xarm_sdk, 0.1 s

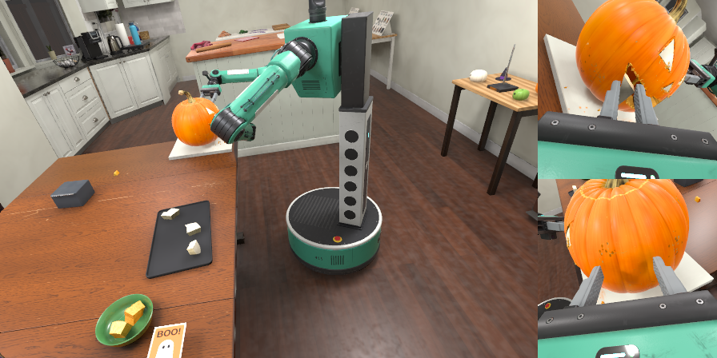R 711 65 975, -16 89 -42, 98 17 -1, 70. L 512 262 919, 97 -22 -6, -15 -82 55, 20. Base. Camera -406 1409 1489, 42 -73 -54, -89 -43 -12
right.set_servo_cartesian([710.9, 65.4, 974.7, -177.9, -65.4, 98.0])
right.set_gripper_position(541)
left.set_servo_cartesian([512.1, 262.1, 918.8, 95.9, -56.6, 72.5])
left.set_gripper_position(157)
base.move(0.0, 0.0, 0.0)

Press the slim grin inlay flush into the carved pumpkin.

right.set_servo_cartesian([709.3, 69.4, 974.7, -177.9, -65.4, 98.3])
left.set_servo_cartesian([512.2, 262.2, 918.8, 95.9, -56.6, 72.5])
left.set_gripper_position(147)
